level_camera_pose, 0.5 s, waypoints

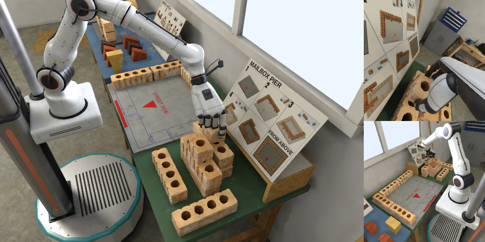R 124 755 794, 9 100 4, 36 0 -93, 52, tips 21 17 177, 21 117 178, 9 64 89, -15 60 80, -31 59 72. Base. Camera 961, -1 67 74, 100 1 0
R531689449509600504536500407052t500500500i500500500m500500500r500500500l500500500 B500500500

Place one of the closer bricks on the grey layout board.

R525660452508600505551500414037t502529496i502472497m500499500l501500500
